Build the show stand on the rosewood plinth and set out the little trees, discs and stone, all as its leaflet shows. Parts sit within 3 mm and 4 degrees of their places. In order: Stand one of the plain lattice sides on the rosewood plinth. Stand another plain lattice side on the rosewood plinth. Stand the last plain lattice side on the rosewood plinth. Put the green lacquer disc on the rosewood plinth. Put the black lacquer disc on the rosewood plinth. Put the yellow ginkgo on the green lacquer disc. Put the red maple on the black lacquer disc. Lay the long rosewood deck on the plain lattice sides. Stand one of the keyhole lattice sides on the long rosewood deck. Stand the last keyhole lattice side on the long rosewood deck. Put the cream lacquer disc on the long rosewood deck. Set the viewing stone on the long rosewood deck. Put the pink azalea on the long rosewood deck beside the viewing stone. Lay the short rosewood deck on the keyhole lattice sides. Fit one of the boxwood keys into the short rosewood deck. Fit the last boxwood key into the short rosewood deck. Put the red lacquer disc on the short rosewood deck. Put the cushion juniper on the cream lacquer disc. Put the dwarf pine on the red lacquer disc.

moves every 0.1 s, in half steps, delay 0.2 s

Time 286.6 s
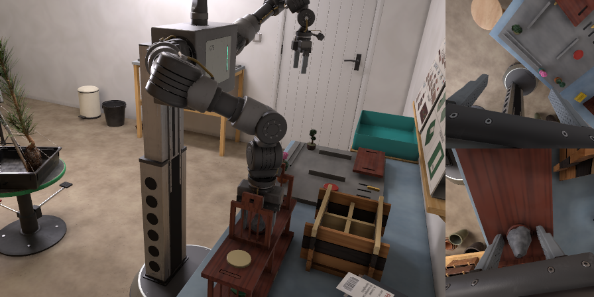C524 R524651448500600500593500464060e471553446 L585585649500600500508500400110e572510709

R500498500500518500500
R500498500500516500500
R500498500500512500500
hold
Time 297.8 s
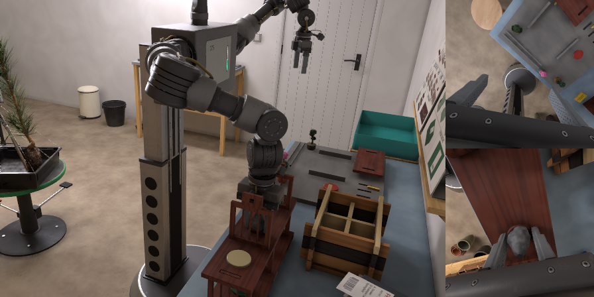C524 R524650448500600500588500453043e470553446 L585585649500600500508500400110e572510709

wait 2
R500500502500498500500
R500500502500494500500
R500500502500488500500
R500500500500484500500
R502502500500484500500
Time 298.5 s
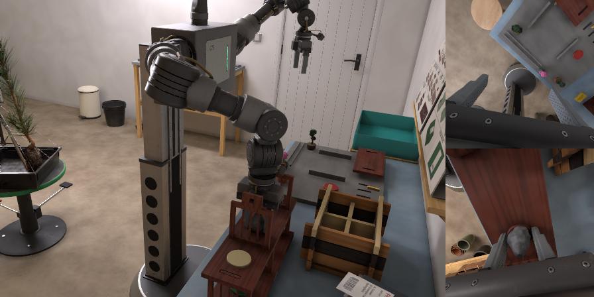C524 R524650448500600500590500456043e470553446 L586585649500600500508500400110e572510709

R502502500500486500500
R500504500
R500506500500496500500
hold
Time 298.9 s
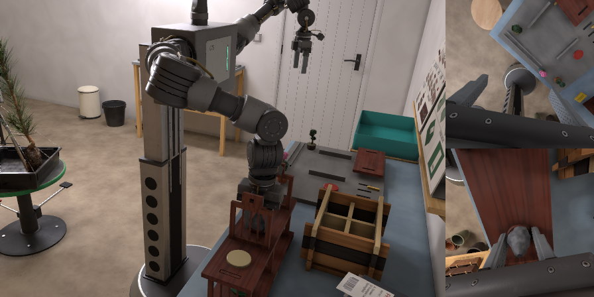C524 R524650448500600500593500464043e471553446 L586585649500600500508500400110e572510709

R500502500
hold
hold
R500502500500500500513
hold
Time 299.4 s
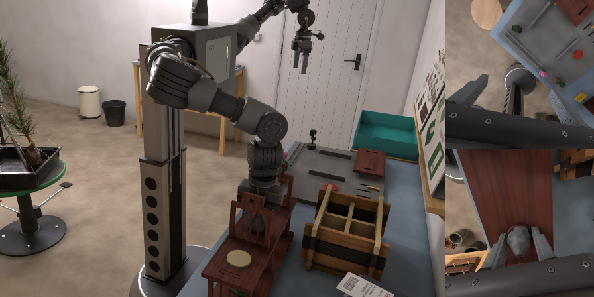C524 R524651448500600499594500465043e471553446 L586585649500600500508500400110e572510709

hold
hold
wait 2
R500486500e496486499
R500472500e494480500
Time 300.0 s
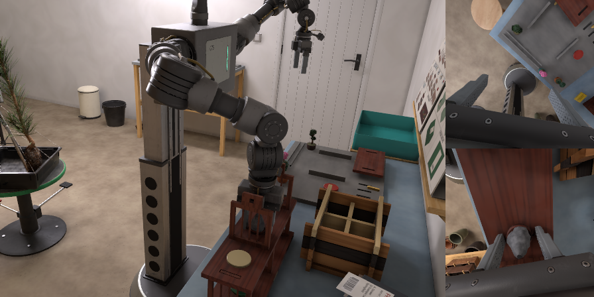C524 R524651448500600499594500465056e471554446 L586585649500600500508500400110e572510709

R500450500e490474501
R499438502502500500500e484470500
R500426502
R501422506500500500508
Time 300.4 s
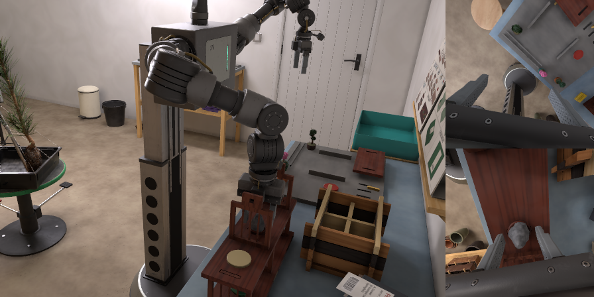C524 R524643448500600500594500465056e469549446 L586585649500600500508500400110e572510709

R509420527
R517422549500502500500e511444512
R523424573e523436517
R527426582500504500500e533432523
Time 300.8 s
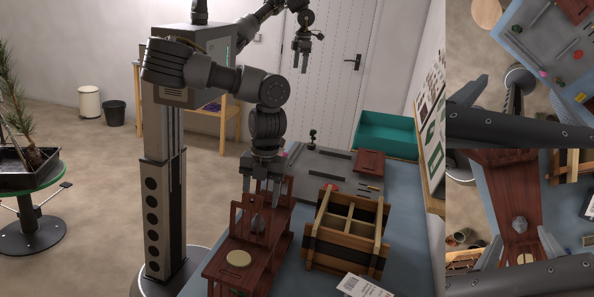C524 R526626454501600500593499464064e468541447 L585585649500600500508500400110e572510709

R529430590e540436527
R530434593500504502500e547440529
R531452597502504501500e553454530
R535468603502504501500
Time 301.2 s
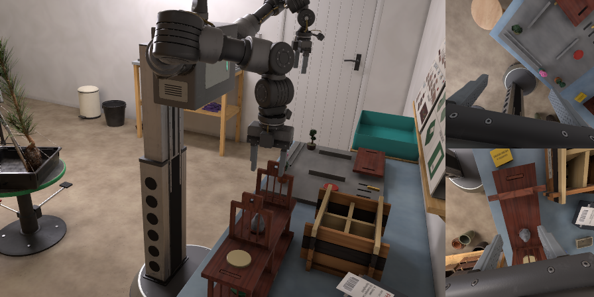C524 R532613472500600499593499462064e475528452 L585585649500600500508500400110e572510709

R536492608502504500500
R536508608500504500500
R536526607500504500500
R536534607502504500500e592504546
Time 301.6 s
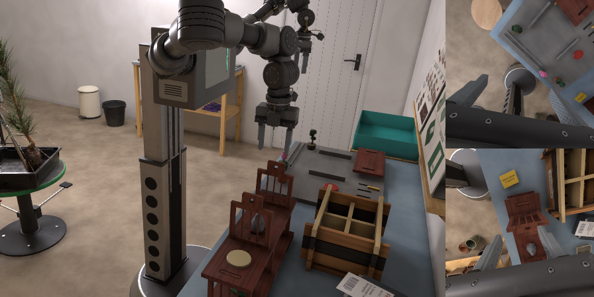C524 R539611492500600499591499459064e489523458 L585585649500600500508500400110e572510709

R533542605502504500500
R532544601502504500500
R532548601
R534548599500504500500
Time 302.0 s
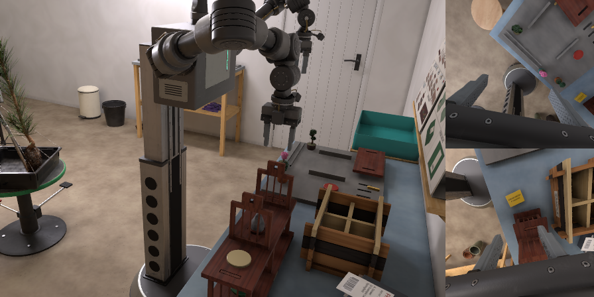C524 R545620513500600500590500457064e507525468 L586585649500600500508500400110e572510709

R534548601500504500500
R534550599500504500500
R532550599502504500500e574534578
R532552599501504498500
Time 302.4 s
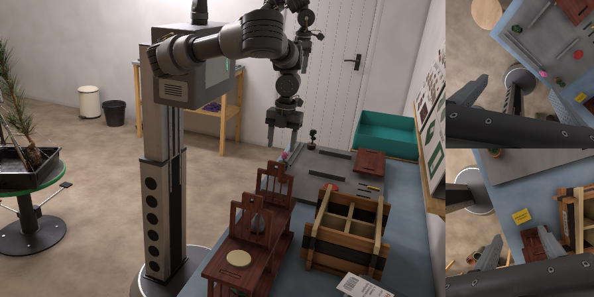C524 R552629532500600500589500454064e525532482 L586585649500600500508500400110e572510709

R531550597
R532550599500504498500
R534550599500504500500
R534550599500504500500
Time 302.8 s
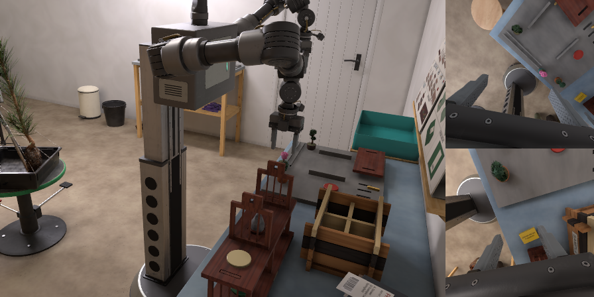C524 R557638549500600500588500452064e538540499 L585585649500600500508500400110e572510709

R532552599502504500500
R531550597
R531550595500504498500
R529546590500504498500
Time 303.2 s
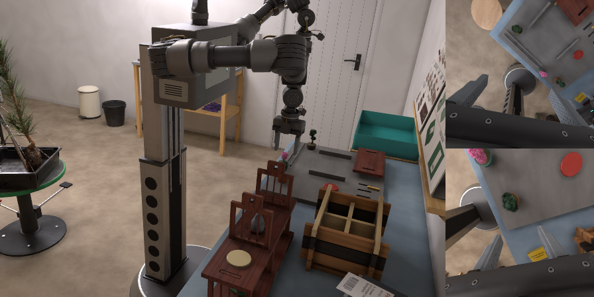C524 R565650571499600500587501450064e546550518 L586585649500600500508500400110e572510709

R527540580
R522532562
R515524544
R508514525501502498500
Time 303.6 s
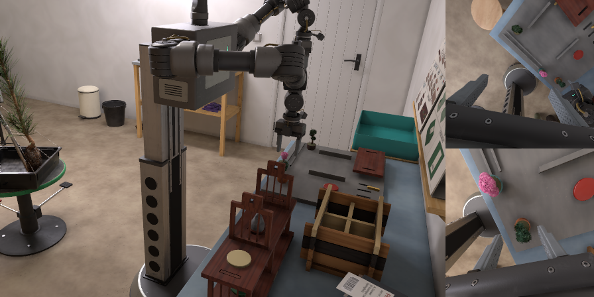C524 R569656585500600500586500448064e549558535 L586585649500600500508500400110e572510709

R502506510
hold
R500500500500500500500
hold
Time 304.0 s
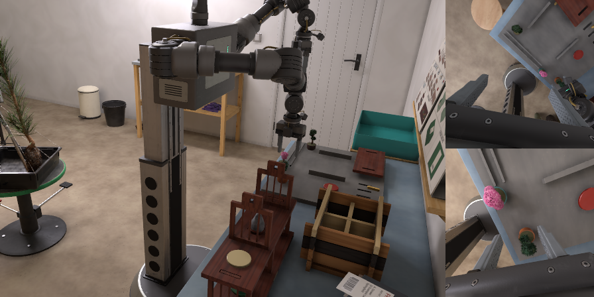C524 R570658588501600500585500448064e549560538 L586585649500600500508500400110e572510709

hold
B500500505
B500500519
L498500500 B500500538
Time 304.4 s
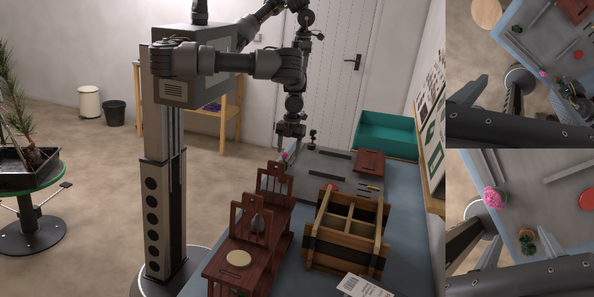C524 R570659588500600500585500448064e549560539 L585585649500600500509500400110e572510709

R499498504 L497500505 B500500552
L498500509 B500500557
B500500550
B500500533
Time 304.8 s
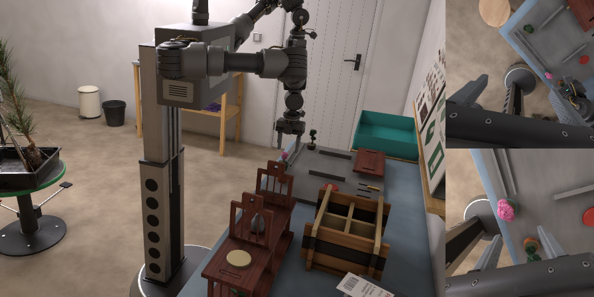C524 R572658602500600500591500459064e557560550 L579585664500600500521500402110e557510722

hold
R501500489 L503498487
hold
hold
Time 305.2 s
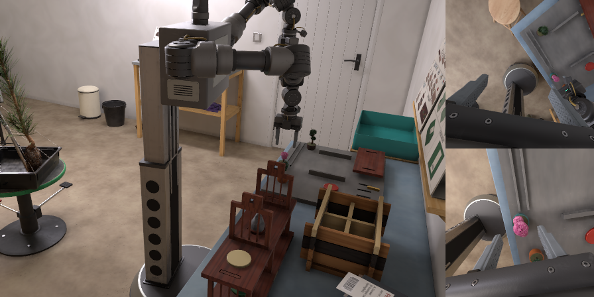C524 R572658608500600500594500465064e560560556 L575585670500600500527500404110e550510728

R499500504
hold
hold
hold
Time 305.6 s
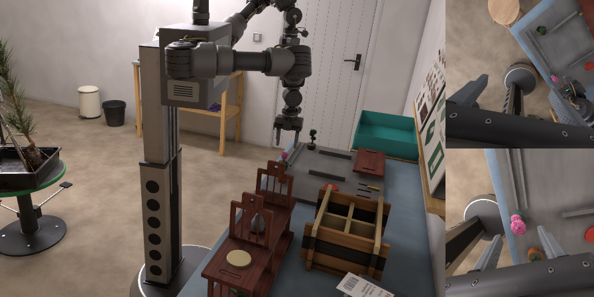C524 R572658608500600500594500465064e560560555 L575585671500600500527500404110e551510727

hold
hold
hold
R498510500500502500500
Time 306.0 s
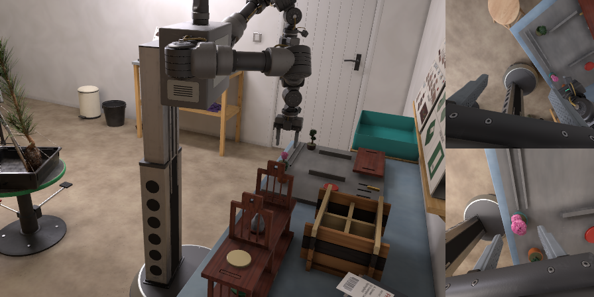C524 R572658608500600500593500464064e560560555 L576585670500600500527500404110e551510727

R496522501500504500500
R496536499500506500500
R496544499
R498546499
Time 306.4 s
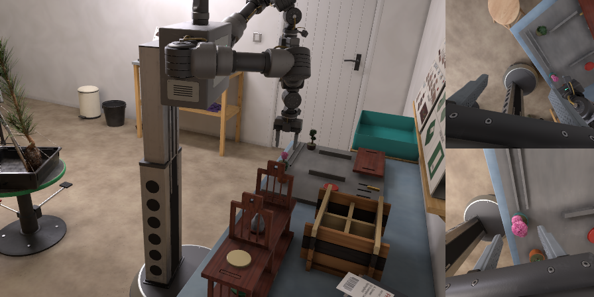C524 R571662608500600500593500463064e560563556 L575585671500600500527500404110e551510727

R500544500500502500500e495540505
R500540500e495550497
R498540500e494556500
R500542498e493554496
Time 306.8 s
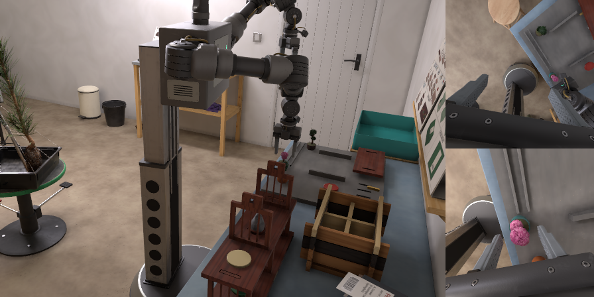C524 R571671608500600500592500461064e559571556 L575585671500600500527500404110e551510727

R500538498e492544502
R500532498e493538504
R500522500e494524501
R500514500e497518503
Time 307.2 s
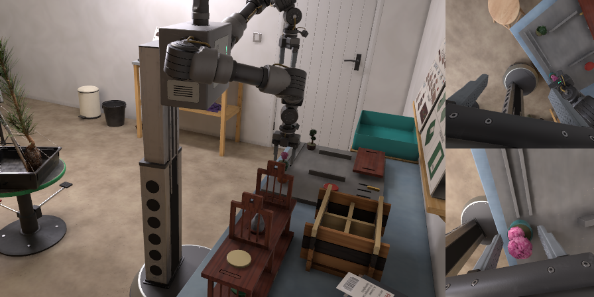C524 R571678608500600500592500461064e557580556 L576585670500600500527500404110e551510727

hold
hold
R500498500500500500460
R498498500500500500460
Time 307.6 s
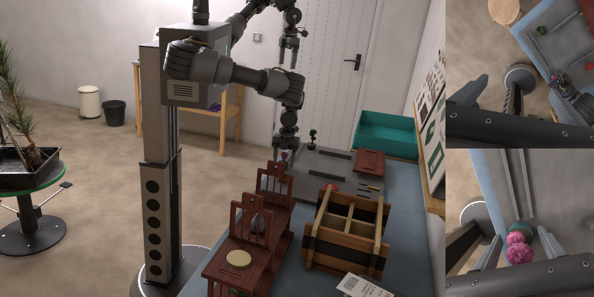C524 R571680608500600500592500461064e557582556 L575585670500600500527500404110e551510727

R498500500500500500460
R500500500500500500460
R500500498500500500490
R500500498500500500490
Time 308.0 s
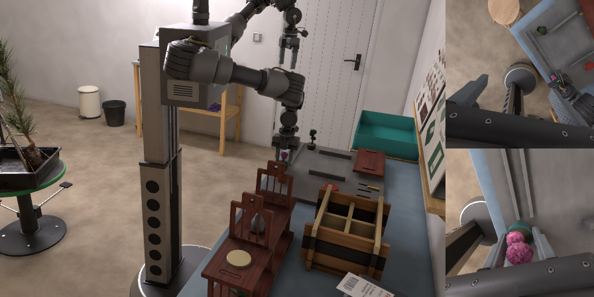C524 R571680608500600500592500461043e557582556 L575585670500600500527500404110e551510727

R500500498500500500490
R500500500
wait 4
R500488500
R499472496500502500500
R496446483500510500500
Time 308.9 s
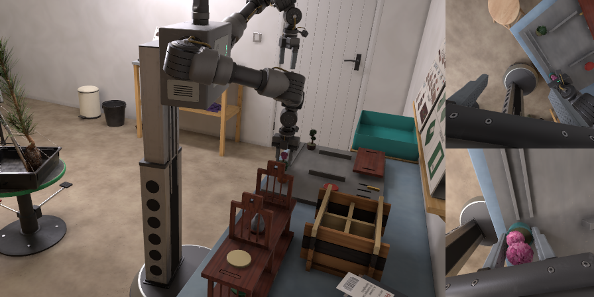C524 R571680608500600500592500461043e557582556 L575585670500600500527500404110e551510727

R489428466500520500500
R485420450500530500500
R482420439500538500500e516438432
R483424432500542502500e514420434
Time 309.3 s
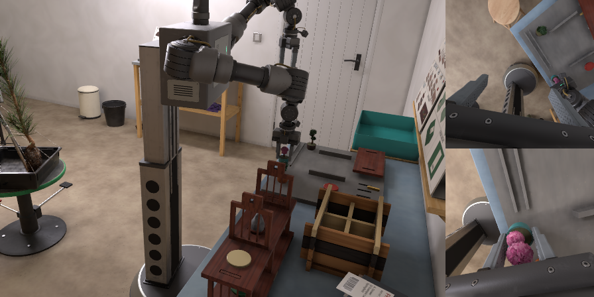C524 R570667602501600500587499450043e560574547 L575585671500600500527500404110e551510727

R483428432500542502500e511414437
R481440435499542502500e502422442
R479448435499542502500e497436441
R479458433500542502500e493454434
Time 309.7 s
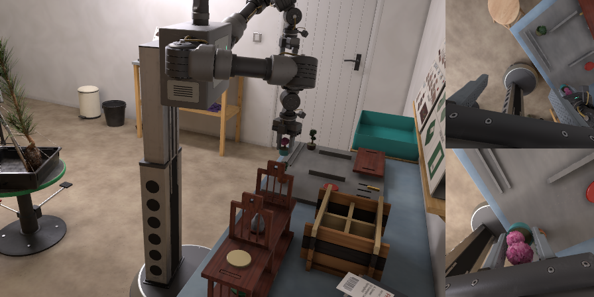C524 R567655591501600500572500431043e562559535 L575585670500600500527500404110e551510727

R481464433500542500500
R482466430500542500500e487468433
R481468435500540500500e485456440
R481466435500540502500e481454441
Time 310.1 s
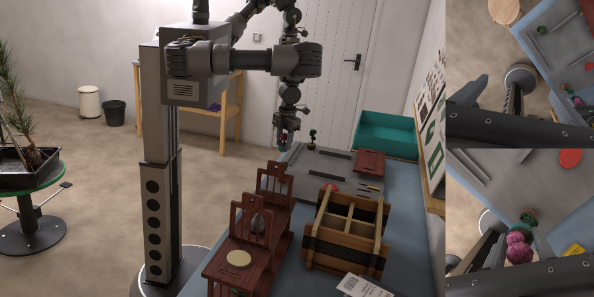C524 R562646577501600500546500411043e560551521 L575585670500600500527500404110e551510727

R481464435498542500500
R481466435499542502500
R479468433500542500500
R481468433500540500500
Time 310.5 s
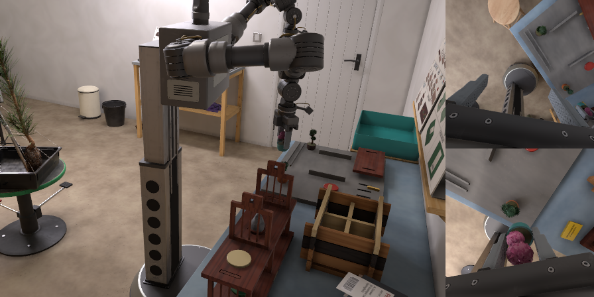C524 R559640566501600500524500403043e556544509 L575585671500600500527500404110e551510727

R481468433500540500500
R483466434500540502500
R482468437500542500500
R481468435498542500500e457472439
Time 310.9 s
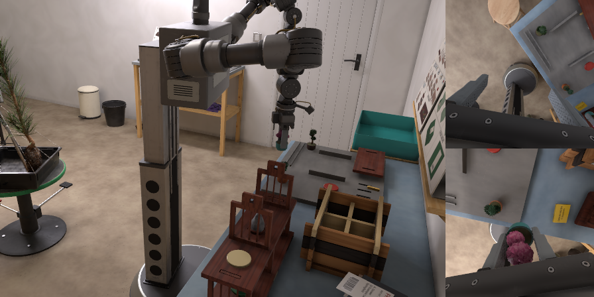C524 R555633551500600500493500400043e549539495 L575585670500600500527500404110e551510727

R481470435498542500500e454468442
R483470434500540502500e447454447
R485470434500540500500e443454448
R487468433500540500500e441462447
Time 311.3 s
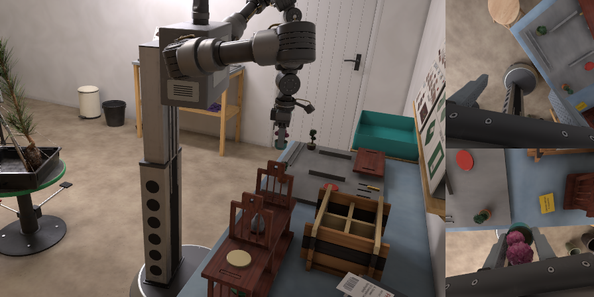C524 R552627538500600500465500406043e540533484 L575585670500600500527500404110e551510727

R487470435500542500500
R487468433500542500500
R487470433500542502500
R485472434499540502500
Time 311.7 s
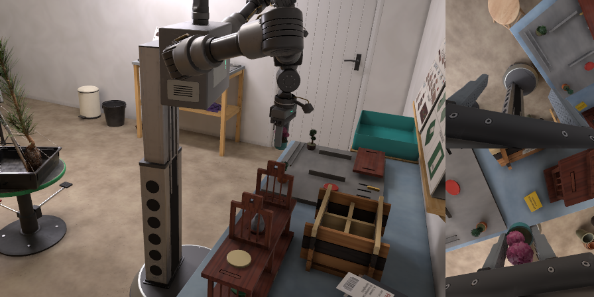C524 R550622527501600500443501418043e528528473 L575585670500600500527500404110e551510727

R483472434498540500500
R481470435498540500500e432482462
R478470438500542500500e428472467
R478470438500542500500e429474471
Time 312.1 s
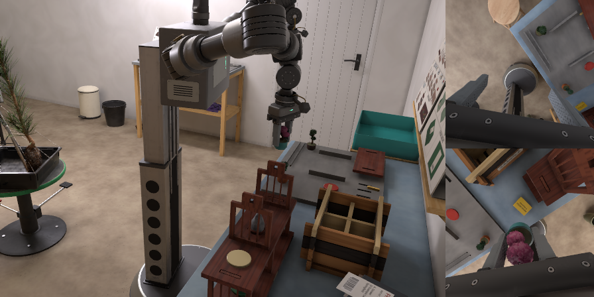C524 R547616514500600500423500437043e515526464 L575585670500600500527500404110e551510727

R476472438500540500500e430488468
R477474436500540500500e432500470
R477476436500542500500
R477480436498542500500
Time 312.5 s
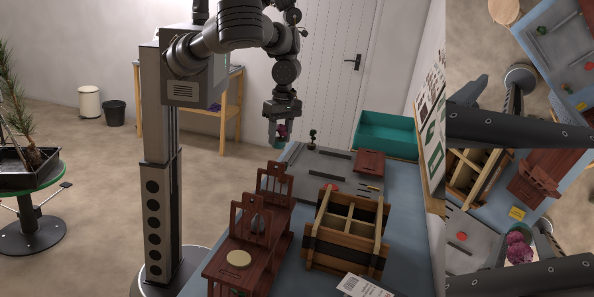C524 R542610501500600501408500461043e501523457 L575585670500600500527500404110e551510727

R477484436498542500500e442496484
R478490438498540500500e445496485
R480488437500540500500e444506483
R479486435500540500500e448518482
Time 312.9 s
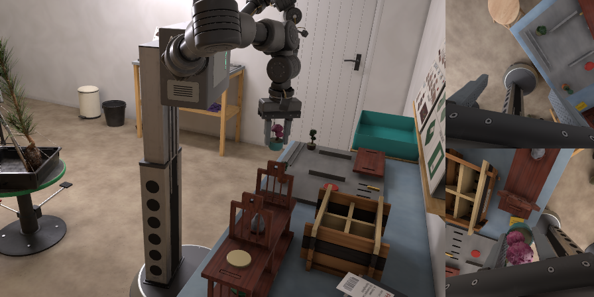C524 R538607488500600500401500488043e489523453 L575585670500600500527500404110e551510727

R481486433500542500500
R481508435498542500500
R482536439498540500500
R487572448498532500500
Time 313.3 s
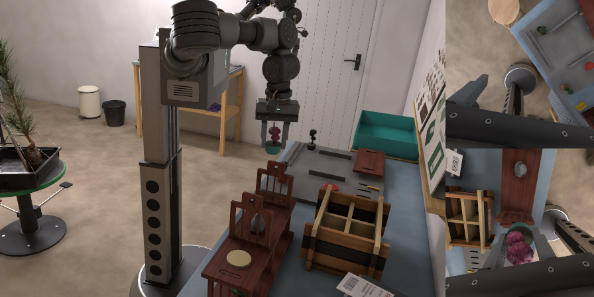C524 R534605476501600501401500516043e479528449 L575585670500600500527500404110e551510727

R489598455500528500500
R492610467500520500500
R494608477500514500500
R497598486498508499500
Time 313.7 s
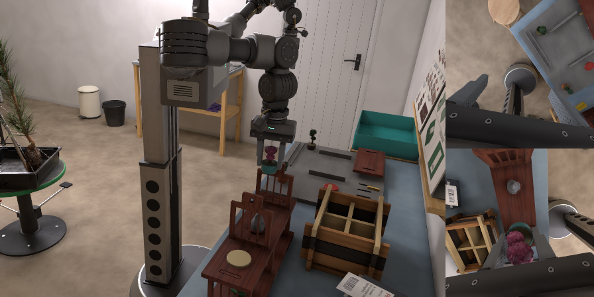C524 R531619466500600500407500538043e476539446 L575585670500600500527500404110e551510727

R499580496e511542495
R500554502500500498500e507536496
R500534502e503526497
hold
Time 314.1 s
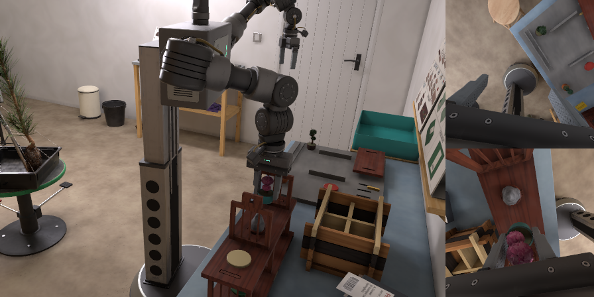C524 R531637463500600499409500542043e478547445 L575585670500600500527500404110e551510727

R500504500
hold
hold
hold
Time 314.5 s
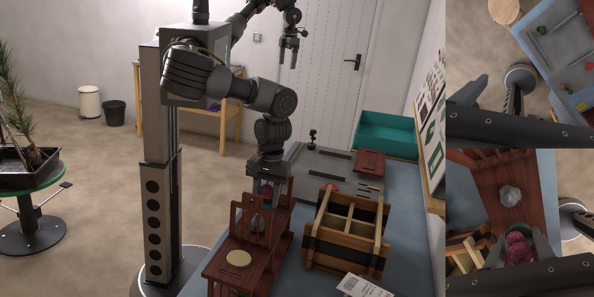C524 R530641463500600500409500542043e478548445 L575585670500600500527500404110e551510727

R502510501
R502524500
R502534500e506524499
R502534500
R502526500
